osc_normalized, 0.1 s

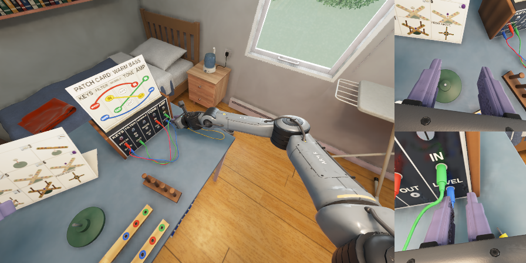R 751 -176 82, 77 29 -57, 35 -94 0, 20. L 459 328 355, 64 -8 -77, -12 -99 1, 50. Base. Camera 224 -36 688, 51 -29 -81, -49 -87 0

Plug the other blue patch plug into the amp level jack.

[-0.061, -0.070, 0.065, -0.001, -0.002, 0.024, 0.02, 0.000, 0.000, 0.000, 0.000, 0.000, 0.000, -0.07, 0.000, 0.000, 0.000]
